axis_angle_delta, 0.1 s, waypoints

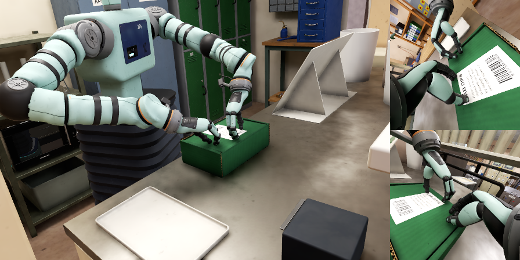R 414 -255 89, 26 49 -83, 96 -6 27, 6, tips 13 30 105, 17 49 105, 3 49 106. L 471 -183 89, 14 2 -99, 10 99 3, 50, tips 13 -8 105, 15 -70 105, 4 -70 105. Base. Camera 666 -988 456, -35 85 -39, 94 34 -9

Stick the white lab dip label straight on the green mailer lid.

right position: 0.1 0.0 -0.5; rotation: -0.53 0.82 -0.24 0.6; gripper: 0.7; thumb: -0.1 -0.2 0.0; index: 0.0 -0.1 0.0; middle: 0.0 -0.1 0.1
left position: -2.9 1.4 -0.8; rotation: 0.85 0.52 -0.14 0.9; gripper: 5.1; thumb: 0.0 -0.1 0.0; index: 0.2 -0.2 0.1; middle: 0.0 0.1 0.0
base: 0.0 0.0 0.0
